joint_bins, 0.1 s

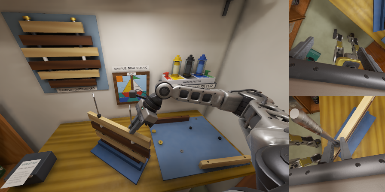R joints 66 69 -64 122 99 -63 -24, 398 -164 259, 18 57 -80, 96 -29 1, 16. L joints 128 55 -89 113 -56 109 -116, 330 219 446, 0 0 -100, 0 -100 0, 110. Torso joints 479. Base. Head -32 29. Camera 117 -48 579, 74 -47 -48, -53 -85 0

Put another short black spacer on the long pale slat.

128 128 128 128 129 128 127 72 128 128 128 128 128 128 128 255 128 128 128 128 128 128
